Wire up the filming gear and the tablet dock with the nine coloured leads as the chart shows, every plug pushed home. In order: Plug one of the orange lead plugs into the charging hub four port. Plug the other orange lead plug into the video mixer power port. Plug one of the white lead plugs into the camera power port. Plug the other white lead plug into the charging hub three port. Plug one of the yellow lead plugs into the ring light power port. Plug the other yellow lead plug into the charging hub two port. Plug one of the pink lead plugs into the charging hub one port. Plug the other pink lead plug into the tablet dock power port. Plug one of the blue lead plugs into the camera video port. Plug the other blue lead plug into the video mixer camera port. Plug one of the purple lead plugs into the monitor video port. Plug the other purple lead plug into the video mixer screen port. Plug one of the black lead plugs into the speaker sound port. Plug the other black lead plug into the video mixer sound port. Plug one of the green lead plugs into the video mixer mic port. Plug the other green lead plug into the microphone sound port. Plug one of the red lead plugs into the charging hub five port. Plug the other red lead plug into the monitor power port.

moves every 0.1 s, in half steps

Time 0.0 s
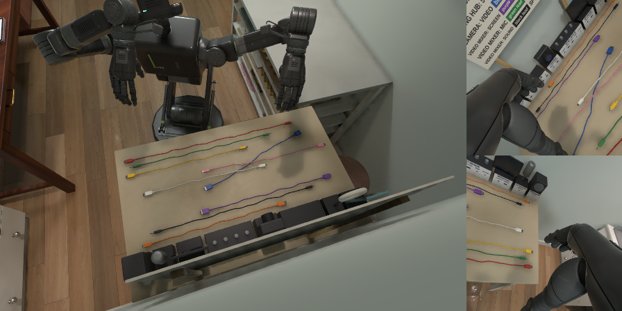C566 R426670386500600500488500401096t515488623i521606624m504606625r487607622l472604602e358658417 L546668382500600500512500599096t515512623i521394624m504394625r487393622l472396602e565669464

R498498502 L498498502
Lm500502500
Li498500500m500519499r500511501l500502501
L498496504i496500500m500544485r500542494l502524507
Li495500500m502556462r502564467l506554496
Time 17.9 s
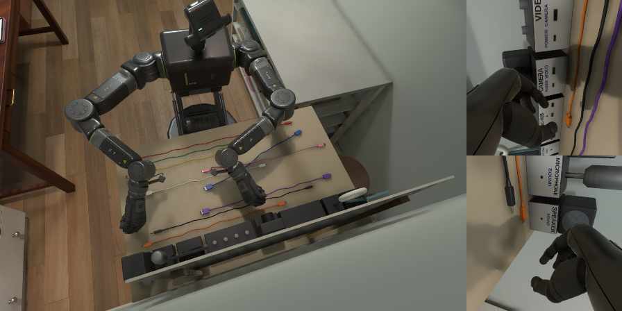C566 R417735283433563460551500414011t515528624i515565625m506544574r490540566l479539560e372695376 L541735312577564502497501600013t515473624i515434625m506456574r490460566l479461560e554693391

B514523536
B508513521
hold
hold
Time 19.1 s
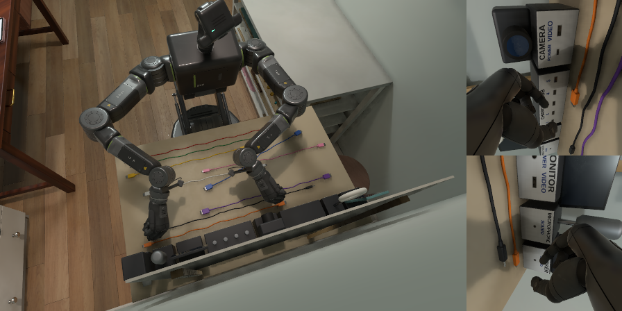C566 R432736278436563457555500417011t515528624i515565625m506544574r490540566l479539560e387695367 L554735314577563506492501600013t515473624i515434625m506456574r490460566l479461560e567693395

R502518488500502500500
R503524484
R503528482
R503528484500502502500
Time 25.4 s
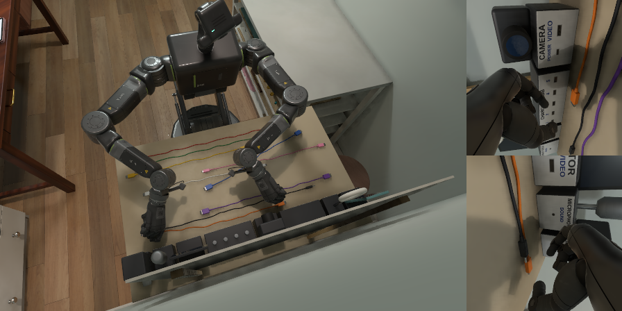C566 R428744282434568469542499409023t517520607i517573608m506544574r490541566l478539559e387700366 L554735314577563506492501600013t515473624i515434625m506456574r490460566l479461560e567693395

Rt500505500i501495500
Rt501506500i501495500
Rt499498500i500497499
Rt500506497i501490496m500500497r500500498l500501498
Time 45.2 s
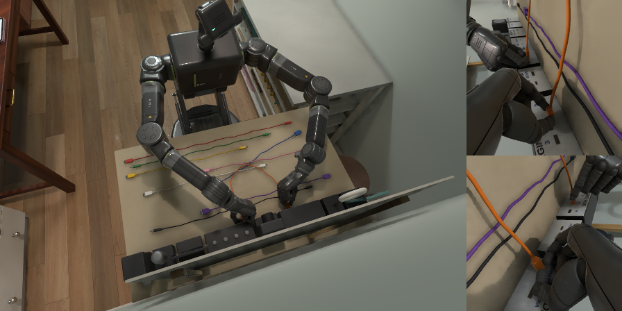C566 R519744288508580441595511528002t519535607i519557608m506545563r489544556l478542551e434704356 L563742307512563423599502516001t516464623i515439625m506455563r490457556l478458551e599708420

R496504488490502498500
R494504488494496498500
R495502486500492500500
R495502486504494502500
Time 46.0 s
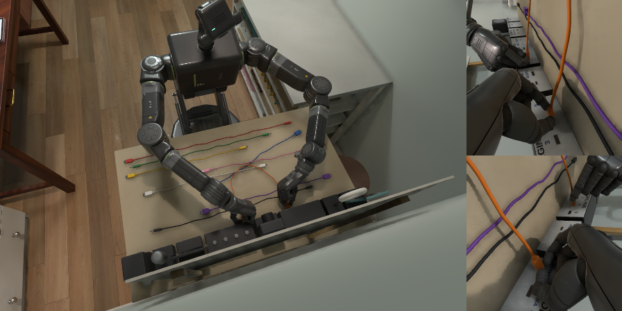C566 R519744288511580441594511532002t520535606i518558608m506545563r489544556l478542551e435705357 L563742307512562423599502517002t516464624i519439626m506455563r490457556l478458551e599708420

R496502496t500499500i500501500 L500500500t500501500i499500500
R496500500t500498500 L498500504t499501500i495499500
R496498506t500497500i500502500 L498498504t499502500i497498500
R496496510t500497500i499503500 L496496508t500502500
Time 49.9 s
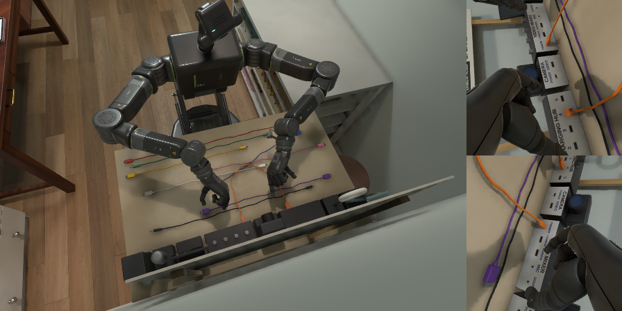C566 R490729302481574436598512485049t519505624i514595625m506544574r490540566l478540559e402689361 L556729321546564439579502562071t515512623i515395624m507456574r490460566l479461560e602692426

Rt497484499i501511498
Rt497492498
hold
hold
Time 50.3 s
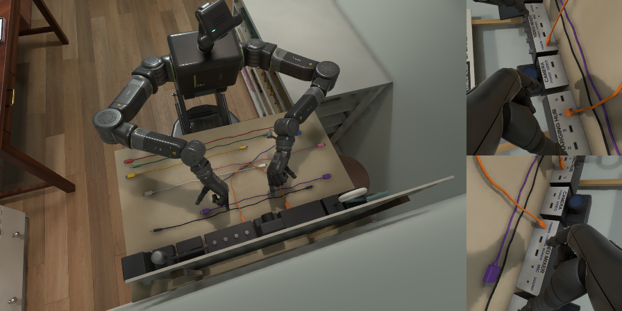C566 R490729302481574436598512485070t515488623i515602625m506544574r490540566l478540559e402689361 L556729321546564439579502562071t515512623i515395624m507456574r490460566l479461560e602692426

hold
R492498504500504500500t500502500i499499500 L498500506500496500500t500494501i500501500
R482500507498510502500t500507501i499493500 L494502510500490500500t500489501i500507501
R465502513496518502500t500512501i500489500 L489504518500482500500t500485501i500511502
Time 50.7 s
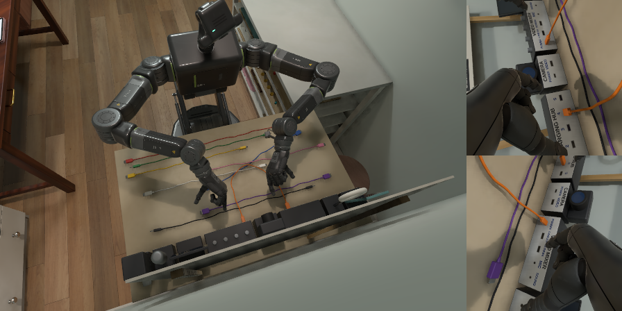C566 R487729303477573436597513480063t515492624i515596626m506544574r490540566l478540559e401689361 L556729323549564441576502565061t515504624i515399625m507456574r490460566l479461560e602693426

R453504516494524500500t500515501 L485504523500474500500t500487497i500514499
R441506520494530500500t500514500i500491499 L481504527500468500500t500488491i500514493
R431506521494534500500t500513500i500488500 L479504529500462500500t501487483i500512488
R427504521494538502500t500513500i500487500 L479504533502460502500i501511484e468490461
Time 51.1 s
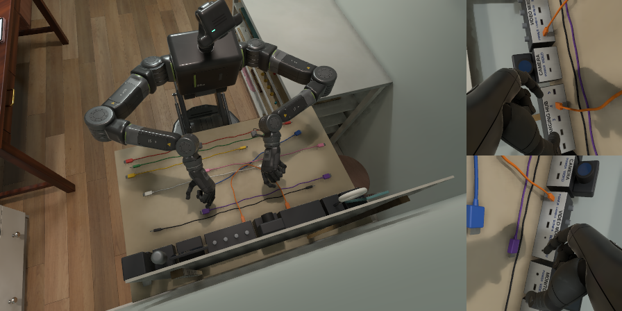C566 R473731307463571440590511458039t515509624i515583625m506544574r490540566l478540559e394690364 L553731329562565455557502582035t517487613i515418616m507456574r490460566l479461560e599693421

R429502521492538502500t500513500i500487500 L479502533502460502500t500491490i501510489
R431500523492538502500t500511500i500488500e480494511 L481498533502462500500t500490496i501510494
R429502523494538502500t500509500i500490500 L481500533502462500500t501490499i501509499
R429498521494538502500t500508500i500495500 L481498531502460500500t501491500i501505500
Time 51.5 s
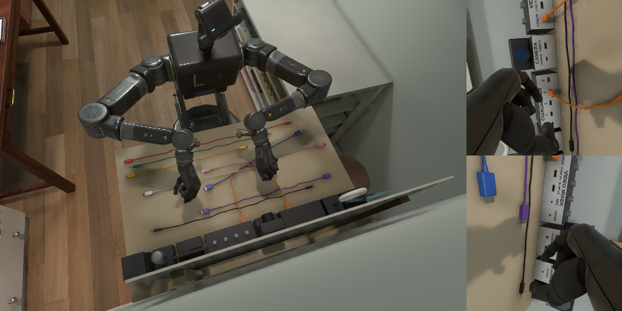C566 R458731311447568449575508434019t515522624i515569625m506543574r490540566l478540559e389689367 L549731336571566475532502595018t517476607i517430608m507456574r490460566l479461560e591691413

R429500521494538502500t501500500i500497500 L481500531502460500500t501495500i501505500
R429502519492538502500t501512497i502485496m500500498r500501498l501500499 L481502531502460500500t499503499i500503498r500500499l500500499
R429506519492538502500t500502500i500499500m499500500r500501500l501499501 L483508531502460500500t499506500i500502500r500499500l499500500e453498462
R429512521494536502500t500510498i501491498m500500499r500500499l501500500e484504509 L483518533502462500500t500501500i500501500r500499500l500500501e451488466
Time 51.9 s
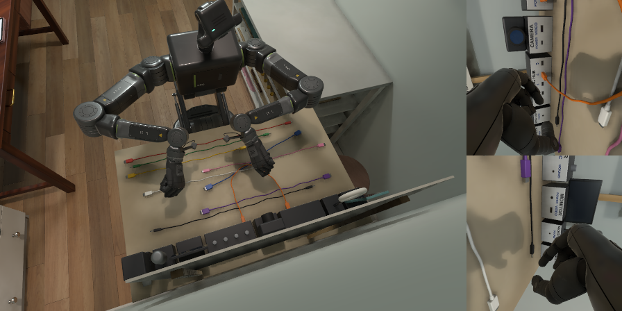C566 R442733316435565462554504416008t515529623i516561624m506543573r490541565l479539559e384691369 L545733344575566497503501600017t516477606i517433607m507456574r490459566l478461559e582691404

R431518521494536502500t500496501i499507502m500500501r500500501l500500501 L485524531502462500500t501497500r500500501l500500501e449480470
R437518520494534502500t500498501 L487526527500466502500l501500500e453478476
R447520516496530502500 L487528525500470502500t500496498i501505498m500500499r500501499l500500499e459488478
R463514513496520502500 L491522520502478500500t501492497i502510496m500500497r500500497l501500497e471494485
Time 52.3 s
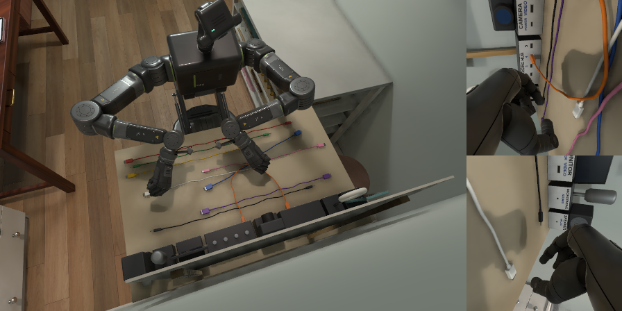C566 R429737320427564475533501406013t515527624i516566625m506544574r490541566l479539560e380693371 L542739350573567515480500598011t517472606i518436607m507456573r490460566l479461559e573687399

R478508507498512502500 L496514512502486500500t500499500i500501500m499500500r500500499l500500499e478498489
R490500506498506502500 L500504506i499496502r500500501l500500501e490496496
R498500504 Lm500500502
L502498502t500502501
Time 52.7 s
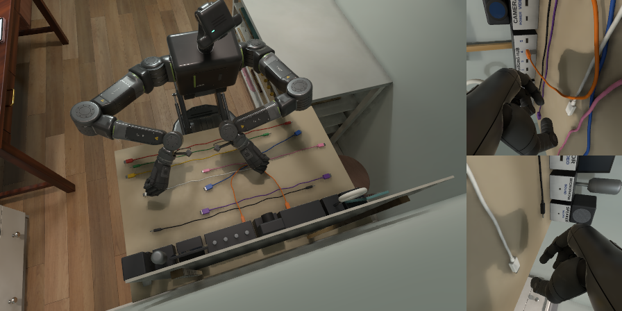C566 R426738320425563477529500404013t515527624i516566625m506544574r490541566l479539560e379694372 L542741351572567518476500597011t517472606i517434608m506456574r490460566l478461560e570686398

hold
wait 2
R504498502 L502498502
L504500502
hold
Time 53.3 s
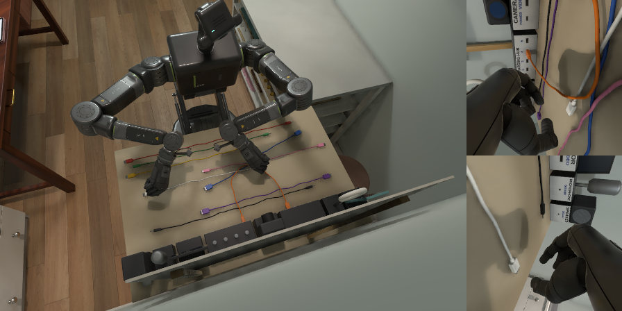C566 R427738320425563477529500404013t515527624i516566625m506544574r490541566l479539560e380694371 L542741351572567518476500597012t517472606i517434608m506456574r490460566l478461560e570686398

hold
hold
R502500502 L512500506e504494504
R502504502 L524502509e512486510
R502508502500502500500 L540510512e521476519
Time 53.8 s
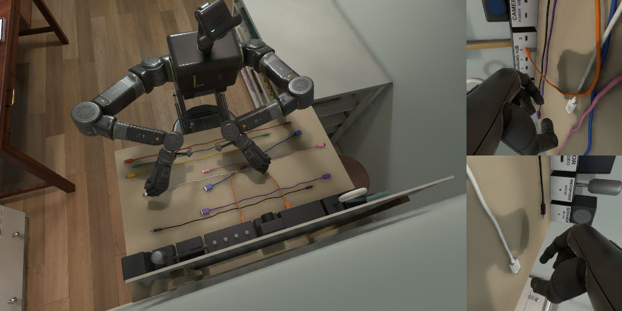C566 R427739320425563477529500404013t515527624i516566625m506544574r490541566l479539560e380694371 L544741351572566518476500597012t517472606i517434608m506456574r490460566l478461560e572685399

R502514504 L547518514e521472521
R502516502500502500500 L538526512e515482515
R500518502 L522532509
R500516502498502498500 L506530504
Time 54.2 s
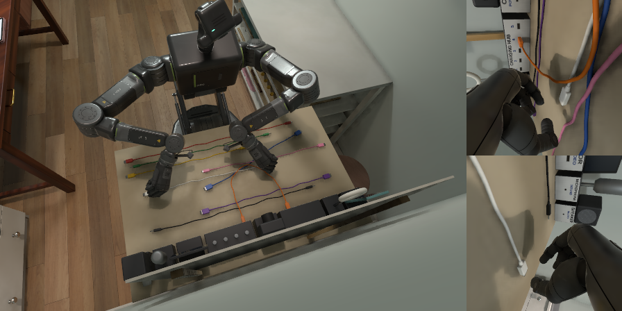C566 R427742320425563479528501404013t515527624i516566625m506544574r490541566l479539560e381695371 L552747353572567518476500597012t517472606i517434608m506456574r490460566l478461560e575682402

R500516502 L498526502
R502512502 L490514500
R502512502 L482506497
R500510502 L478500497e476498487
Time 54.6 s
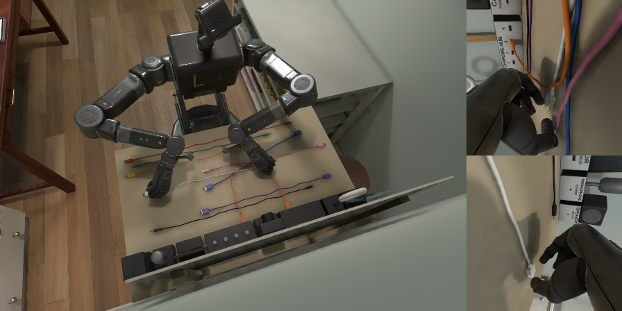C566 R427746320426563479527500404013t515527624i516566625m506544574r490541566l479539560e381697370 L550751353572567518476500597012t517472606i517434608m506456574r490460566l478461560e573685400

R500510502 L476500497e473492487
R500508502 L474498495e469490487
R502506502 L474498495e470488489
R502502502 L478498497
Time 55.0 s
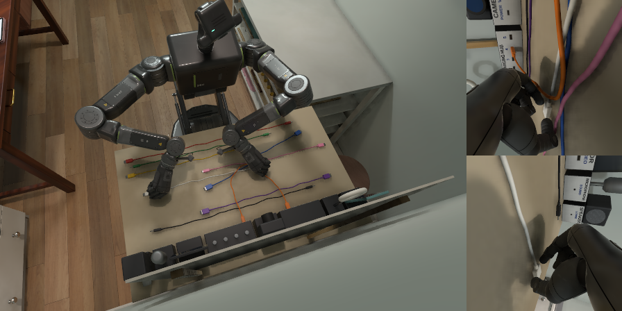C566 R427748320426563479527500404013t515527624i516566625m506544574r490541566l479539560e381698370 L544751351572567518476500597012t517472606i517434608m506456574r490460566l478461560e567682398

R502502502 L484502499
R502500502 L492502498
hold
L500500502
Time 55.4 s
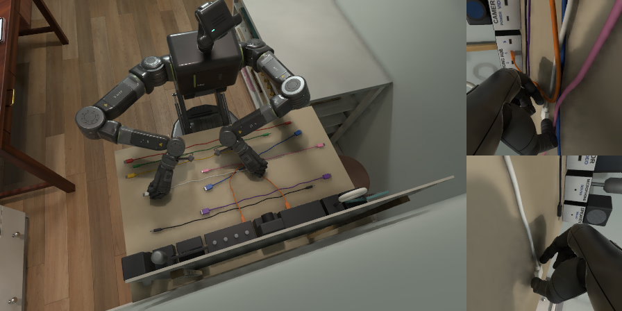C566 R427749320426563479527500404013t515527624i515566625m506544574r490541566l479539560e381698370 L542752351572567518476500597012t517472606i517434608m506456574r490460566l478461560e565683397

Rt500499500i499501500
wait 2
Rt501505500i501495500 Lt501495500i501505500
R500500502
Li501505500
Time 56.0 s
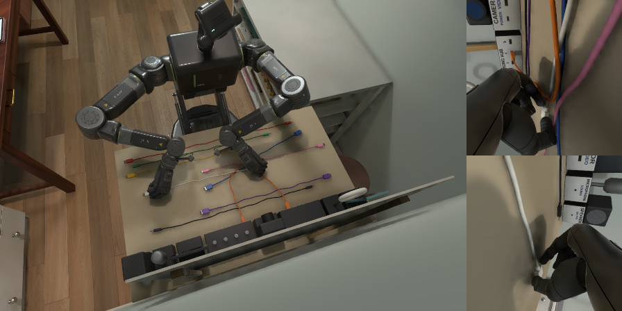C566 R427749320426563478527499404009t515530624i515565626m506543574r490541566l479539560e381698370 L542751351572567518476500597007t517469606i518437608m506456574r490460566l478461560e565683397

Rt501505500i501494500 Li500505500
Ri501493500 Li500505500
Rt500505500i501493500 Lt500498500i500505500
Rt500505500i501491499 Lt500497500i501505500
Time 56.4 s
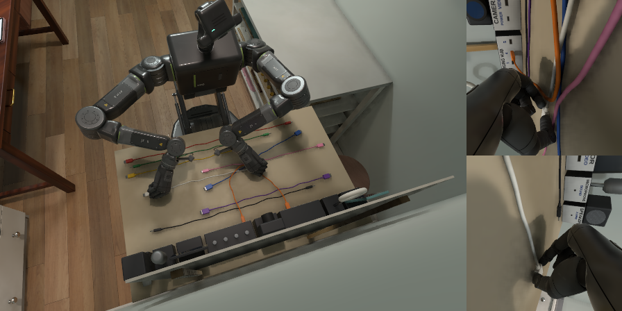C566 R427749320426563478528499404004t515534625i515562627m506543574r490541566l479539560e381698370 L542751351572567518476500597003t517467607i518441608m507456574r490460566l478461560e565683397

Rt500503499i501492498 Lt500499500i500501500
Rt501508497i502488496m500500498r500500498l500500498 Lt501498498i501504498r500500499l501500499
Rt502513495i503483494m500500497r500500497 Lt501495497i501507496m500500497r500500497l501500497
Rl501500497 Lt501493497i502508496
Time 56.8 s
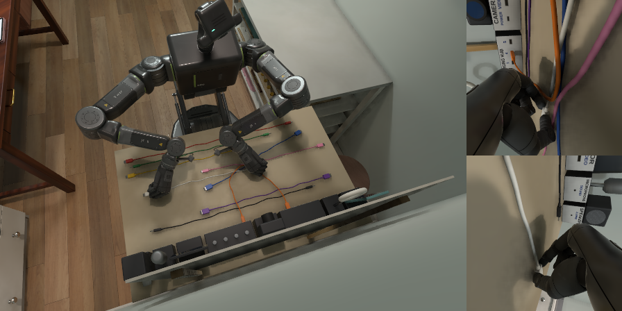C566 R427749320426563478528499404003t515535624i515561626m506544572r490541564l478539558e381698370 L542751351572567518476500597002t517466606i518442608m507456572r490460565l479461558e565683397

Rt502513496i503483494m500500497r500500497 Lt501493497m500500497r500500497
Rm500500497r500500497l501501498 Lm500500497r500500497l501500497
Rt501513496m500500497l501500498 Li501508496m500500497
R500498504m500500497r500500497l500500498 L500500502m500500497r500500497
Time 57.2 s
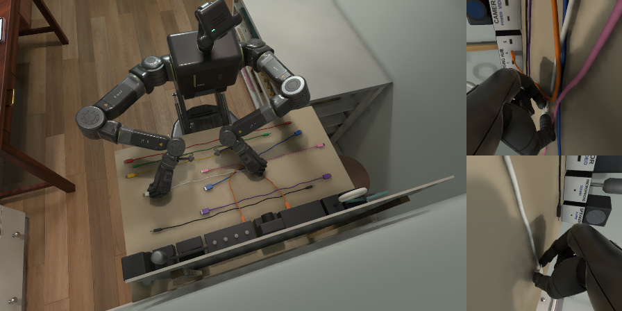C566 R427749320426563478528499404003t515535624i515560626m506544569r490540561l479540555e381698370 L542751351572567518476500597002t518466606i519442608m507456569r490460561l479461555e565683397

R500494504 L500496502m500500497r500500497l500500498
R500490504m500500497r500501497l500500498 L502490504
R500484502t501511497i502486496m500500497r500501497l500501498 L502484504i501507497m500500497r500499497l500499498
R502484502t501507498i501490497m500500497l500501498 L502486502t500496498i501505498m500500497
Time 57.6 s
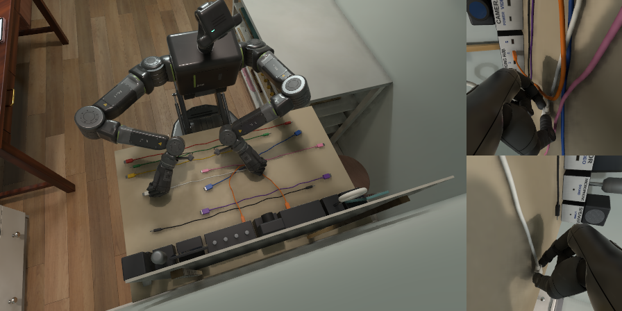C566 R427747320426563479527500404003t515534624i515560626m507544565r490541558l479540553e381698370 L542750351572567518476500597002t518466606i518442608m507456565r490460558l479460553e565682397

Rt501506498i501492497m500501498r500501499 L502492502t500497499i501504498m500499498l500499499
Rt501507498m500501500 Lm500499500r499498500l500499500
Rt501508498i501493498m500500501r500501501l500500501
Rt501509498 Lm500500502
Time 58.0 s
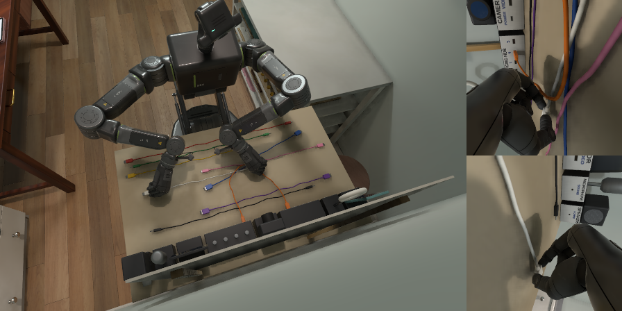C566 R427747320426563479527500404004t515533625i516559626m507545565r490542557l478541552e381698370 L542749351572567518476500597002t518466606i519443608m507455565r490458558l479459552e566682397

R500496502t501512497i502489497 L500496502t500494497i501506497m500500501
R500492502t501514496i502485495m500500499r499500499l500501499 L500492502t500493497i501508496m500500499r500500499
R500482504r499501498 L500478504498500502500r500499499l500499499
R502470508500498500500m500501498 L498462508498502502500t501493497m500500498r500499498
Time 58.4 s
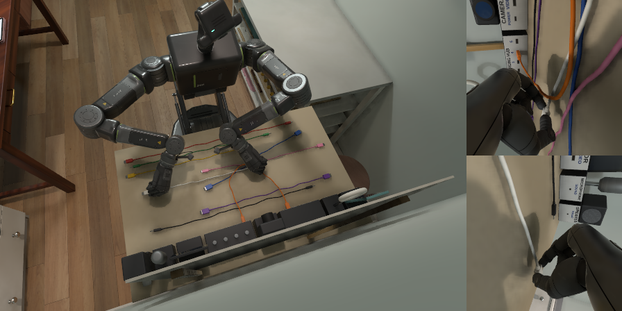C566 R427745320426563479527500404003t515534624i515560626m507544564r490542557l478541552e380697370 L542747351572567518476500597002t517466606i518443608m507455564r490458557l478459552e566681398

R499456514500494502500l500500499 L495442516500506502500
R499442520500490502500 L493426524500510504500
R499430524500486500500e475472523 L491418530500516506500e510422542
R497426528500480500500e469472531 L487420533500524508500e514418551
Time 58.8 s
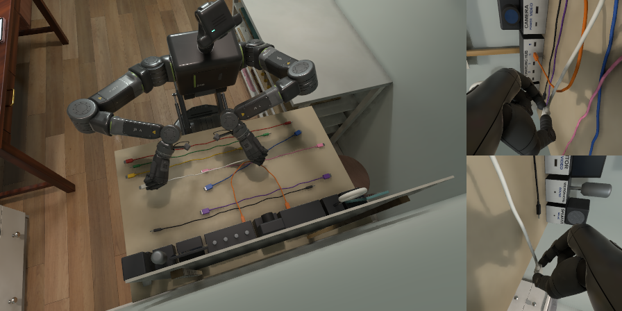C566 R427732324428563472536500407004t515534625i515560626m507545563r490543556l478541551e377693374 L540731356571569510486500599002t518466607i518443608m507455563r490457556l478458551e569670403

R497428530500476500500e463478537 L485426535500528508500t501492496i502508495m500500499l500500499e530444551
R497436532500472500500e458486540 L487442531500532508500i502508496e544470548
R499444528500470500500 L493458522500536508500e544482546
R501452522500470500500 L496472512500536506500i501508496
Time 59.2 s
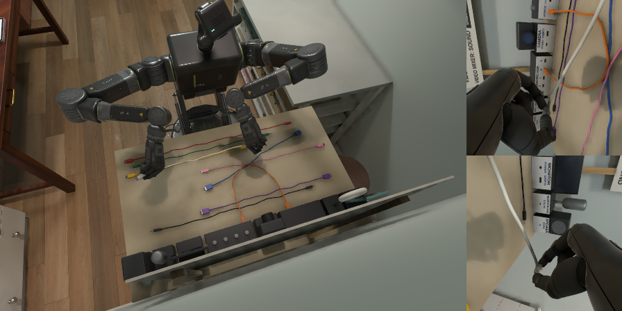C566 R426719330435563458555500416004t515534625i515560626m507545563r490543556l478541551e368689382 L537720360568573493510500599002t518466606i519443608m507455563r490457556l478458551e576661414

R505466514500468500500 L498488500500536502500
R510482506500468500500 L501502486500536500500e541530516
R516494501500470500500t502515495i503484495 L505510476500538498500
R522500495500470500500t502514495i503486495m500500499 L507516470498538498500
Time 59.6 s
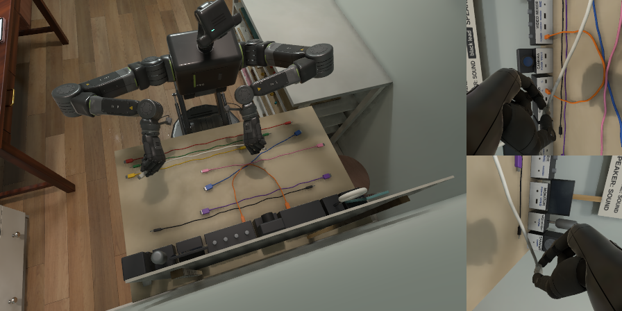C566 R429717330446563444572500431003t515534624i516560626m507545563r490543556l478541551e362691389 L536721356564573475537500593002t518466607i519443608m507455562r490457556l478458551e585665419

R526502491500468500500 L507516464498538498500t501490495i502510494
R531504487500468500500t502515495i502484494 L506516458498538498500t501489494i502511493
R537506483500468500500t502518494i502482493 L506514450500538498500t501487493i502512492
R543508482500468500500t502516495i502484494r500500499 L506512444500538498500t501486493i502514492
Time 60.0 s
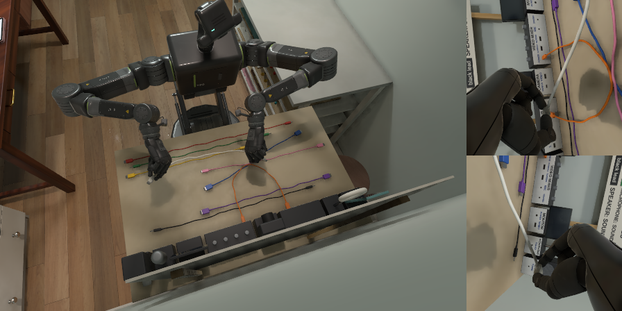C566 R435718327459563434585500447003t515534624i516560626m507545562r490543556l478541551e360693391 L537724347557572460558499581002t518466606i519443608m507455562r490457556l478458551e592672422

R547510480500470500500t502518494i503482493 L508508438498536500500t502484492i503515491e516522507
R553512478500468500500t502520493i503479492 L509504432498538500500t502485492e510518502
R557512474500468498500t503523491i504477491 L509502428500538498500i501515490e504514496
R563512471500468498500t503526489i505475489 L509502426500538498500e494510488
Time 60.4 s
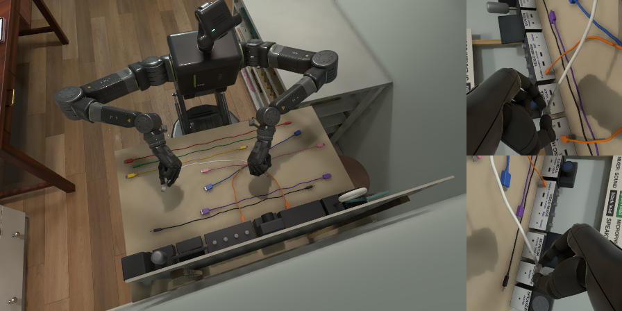C566 R449721320477563426596500470003t515534624i515559626m507545562r490543556l478541551e362694388 L538726330543571444580498560002t518466607i518443609m507455562r490457556l478458551e594676422

R567514469500468500500t504528488i506472487 L507506426500538500500e489510482
R567514469498468500500 L507512430498536500500e485510475
R569512469498468498500 L507520434498534500500e485522471
R569512469500470498500 L504534440498530500500e485544463
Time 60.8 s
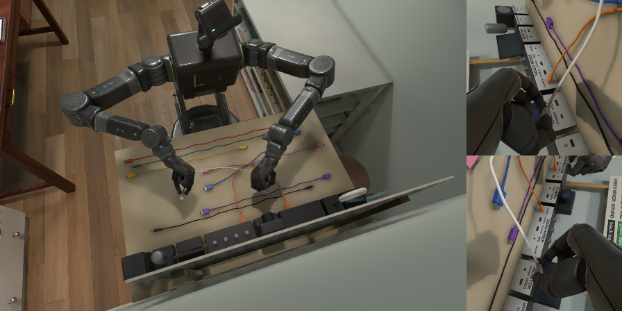C566 R464724313495563422600500493003t515535624i516559626m507545562r490543556l478541551e369693380 L539730315528571435593498538002t518466607i518443609m507455562r490457556l478458551e592678418

R569514467500470500500 L502544444498526498500e486558461
R565514469498472500500 L504548454498522498500
R561512470498474500500e545494466 L503548466498518500500
R559510472500478500500e547490468 L503540476498512500500
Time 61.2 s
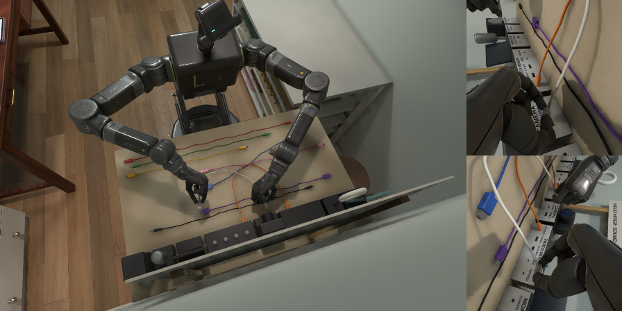C566 R478728305509563423599501513003t515535624i516559626m507545562r490543556l478541551e378692372 L539740305519570431597497524002t518466607i518443609m507455562r490457556l478458551e589691411

R555508476500480500500t502520493i504479492 L503530482t502486492i503513492
R547508480500482498500t501513496i502486495 L502520488t501487493i502512493
R537508483498486498500 L502512492t501492495i502508495m500499500
R524502489498492500500t502513496i501486495 Lt501492496
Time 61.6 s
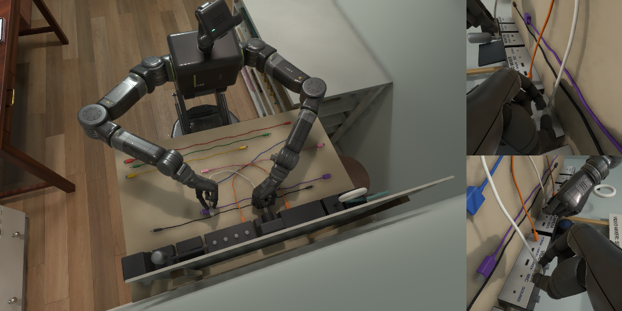C566 R487730301518563424597500523003t515534624i515559626m507545562r490543556l478541551e387692367 L540745302518570431597497523002t518466607i518443609m507455562r490457556l478458551e588697408

R514500497500496500500 L500498500
hold
R502498502 L500498502
hold
hold
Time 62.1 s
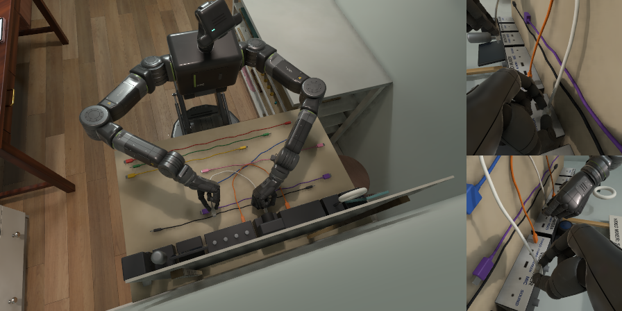C566 R489730300519563425597500525004t515534624i516559626m507545562r490543556l478541551e389692366 L540745302518570431597497523003t518466607i519443609m507454562r490457556l478458551e587697408

L500498500502500496500
L500498498502498492500
L500496494504496492500
L500496492504496492500
